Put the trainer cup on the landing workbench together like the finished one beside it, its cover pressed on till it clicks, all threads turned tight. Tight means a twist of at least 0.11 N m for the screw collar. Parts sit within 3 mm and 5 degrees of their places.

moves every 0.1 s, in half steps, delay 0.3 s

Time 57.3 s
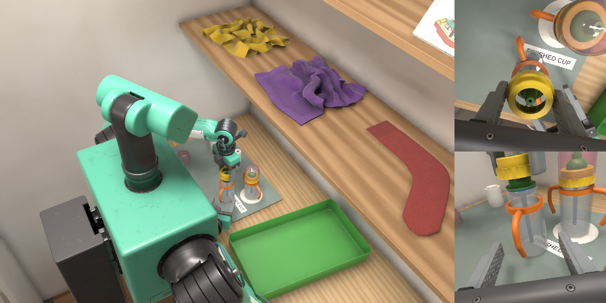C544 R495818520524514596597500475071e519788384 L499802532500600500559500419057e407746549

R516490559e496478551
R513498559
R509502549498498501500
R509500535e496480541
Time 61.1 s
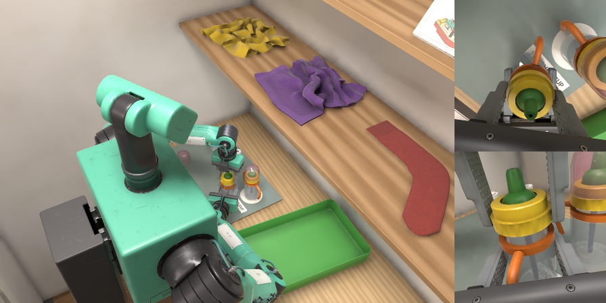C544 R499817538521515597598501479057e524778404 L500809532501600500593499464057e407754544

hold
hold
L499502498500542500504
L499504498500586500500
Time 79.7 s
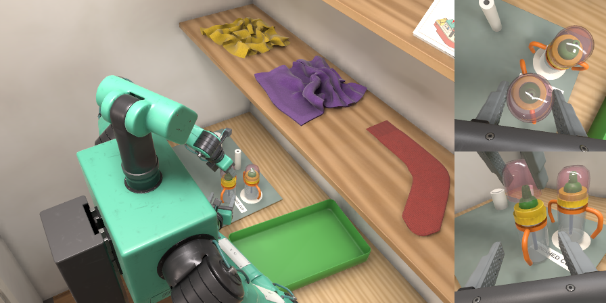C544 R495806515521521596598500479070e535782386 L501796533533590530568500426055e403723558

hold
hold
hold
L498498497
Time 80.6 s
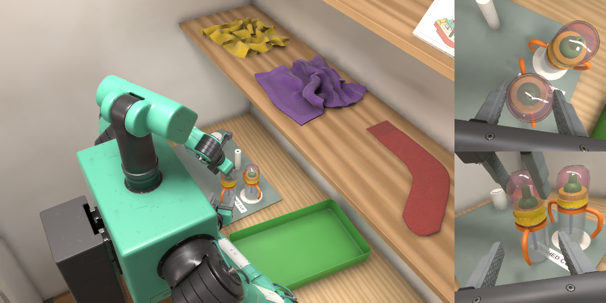C544 R495806515521521596598500479070e535782386 L501801533533590530568500426057e404726557

hold
hold
L499498498
L501492497
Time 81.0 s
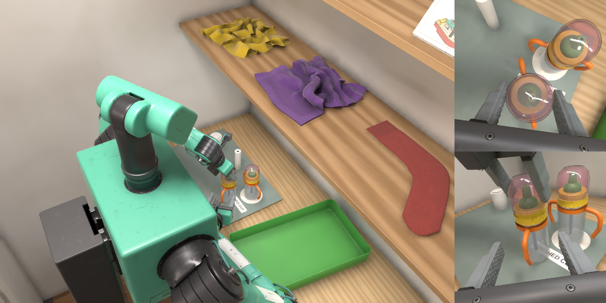C544 R495806515521521596598500479070e535781386 L501802533533589530568499426057e404726557

L501490497
hold
hold
hold
hold
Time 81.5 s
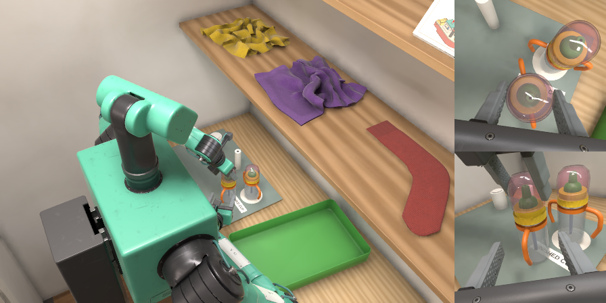C544 R495806515521521596598500479070e535782386 L502801533533590530568500426057e404726557

L501500497
L501506497
L498510497
L498506497
hold
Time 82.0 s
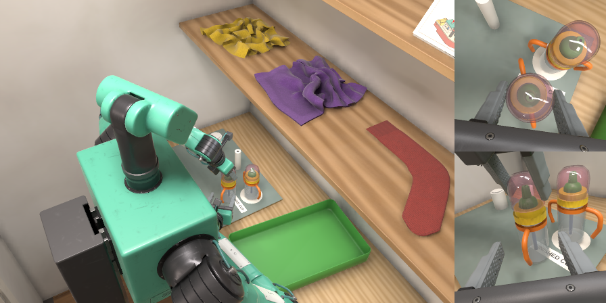C544 R495806515521521596598500479070e535782386 L502801533533590530568500426057e404726557

hold
L501508497
L501518497
L502524499
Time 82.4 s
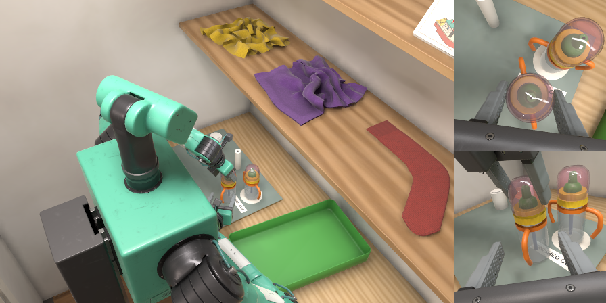C544 R495806515521521596598500479070e535782386 L501802533533590530568500426057e404727557

L500528500
L500530500
L499528498
L499518498
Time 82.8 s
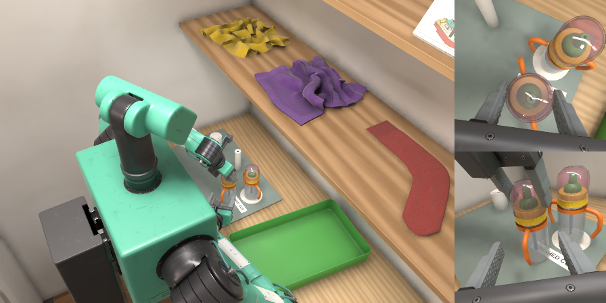C544 R494806514521520596598500479070e535781386 L502804533533590530568500426057e404727557

L498506497
L498496497e502492503
L497488495
L497486495
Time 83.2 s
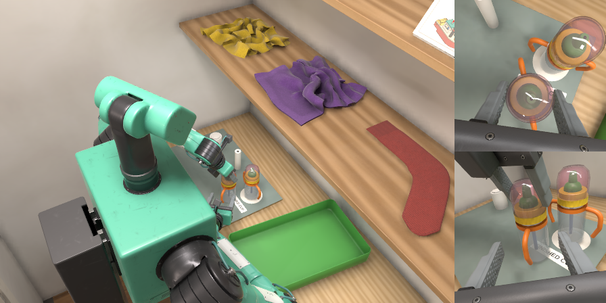C544 R495807515521521596598500479070e535781386 L502804533533589530568500426057e404728557

hold
hold
hold
L499500498501500497500
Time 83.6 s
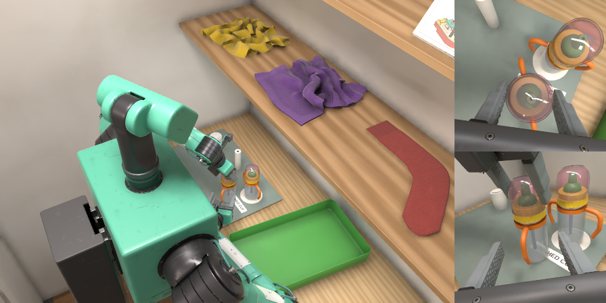C544 R495806515521521596598500479070e535781386 L502802533533590530568500426057e405726557

L499502498502500496500
L498504497
L499504496
hold
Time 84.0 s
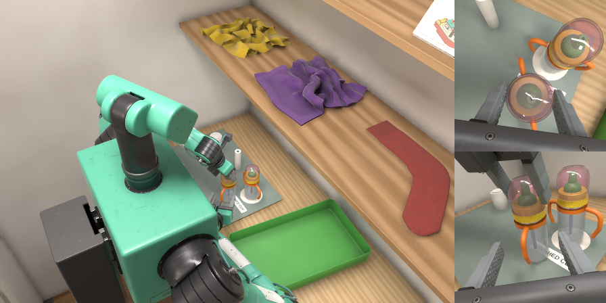C544 R495806515521521596598500479070e535781386 L501803533534589530568499426057e404726557

L501500497502500499519
hold
hold
hold
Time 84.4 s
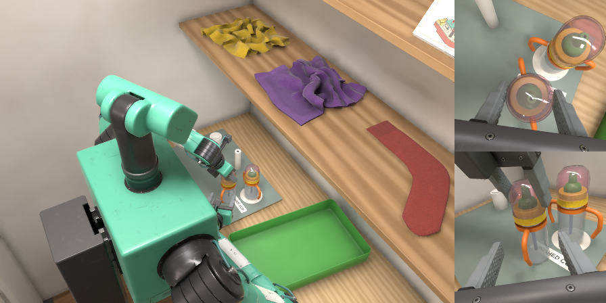C544 R495806515521521596598500479070e535781386 L501804533534589530568499426057e404727557

R498496494 L498494497
R495486482 L494476494
R493476468e517496486 L492456491
R491472458 L487436485
R490468456 L482424481500500500506
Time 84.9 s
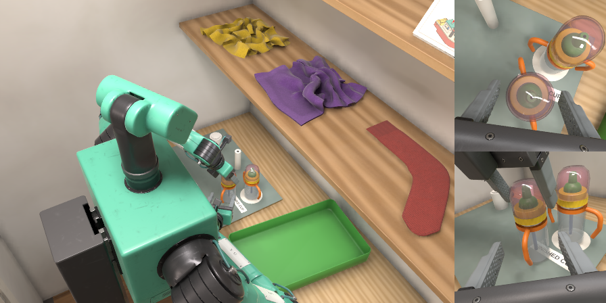C544 R494806515521521596598500479070e535781385 L501803533534589531568499426076e404727557

R490470461 L477420477
R492474467 L474424476
R495486479 L478440479
R497494492500500500500 L484456484
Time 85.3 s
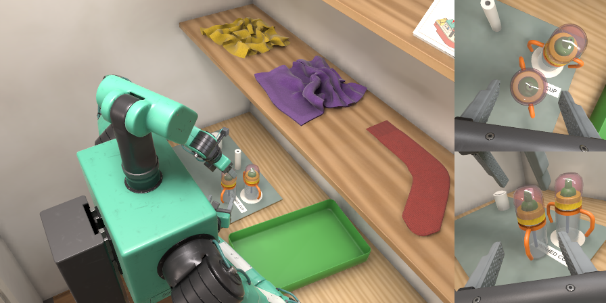C544 R493801507521521596598500479070e539781381 L499791530535589531568499426082e401721558

R499498498 L492478491
L497492495500500500503
hold
hold
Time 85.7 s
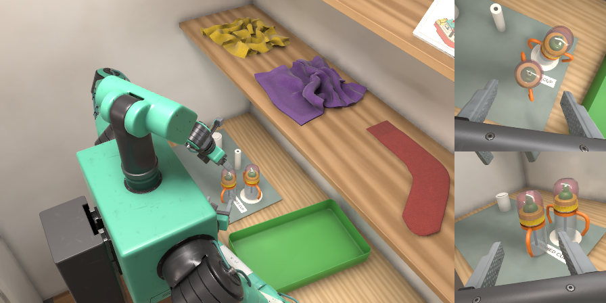C544 R492798503521521596598500479070e540781378 L494778526535589531568499426082e397715558

hold
hold
hold
hold
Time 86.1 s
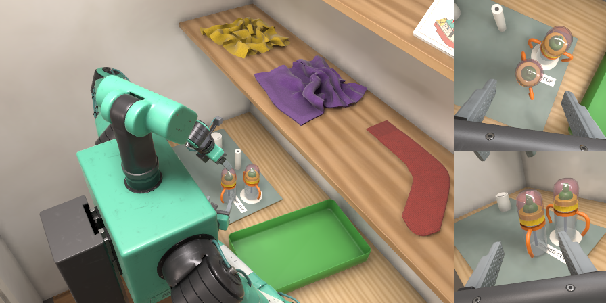C544 R492798503521521596598500479070e540781378 L494777526535589531568499426085e397715558

hold
hold
hold
hold
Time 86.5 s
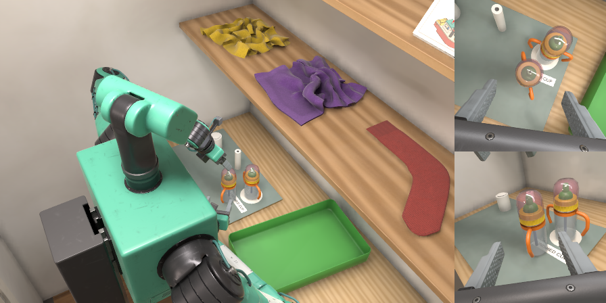C544 R492798503521521596598500479070e540781378 L494777526535589531568499426085e397715558

hold
hold
hold
hold
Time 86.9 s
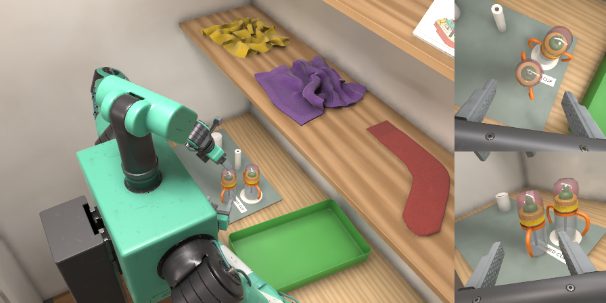C544 R492798503521521596598500479070e540781378 L494777526535589531568499426085e397715558

done
